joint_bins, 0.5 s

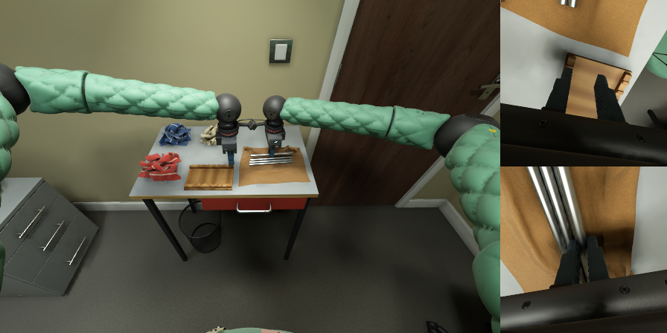R joints 78 35 -91 99 79 -84 -30, 778 -89 833, -1 0 -100, 100 9 -1, 11. L joints 94 35 -108 111 87 -75 -10, 699 70 882, 0 0 -100, -100 -7 0, 30. Torso joints 659. Base. Head 0 46. Camera 146 0 1418, 69 0 -73, 0 -100 0

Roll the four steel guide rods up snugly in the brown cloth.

125 124 127 118 125 133 125 0 128 128 128 128 128 128 128 70 129 128 128 128 128 128
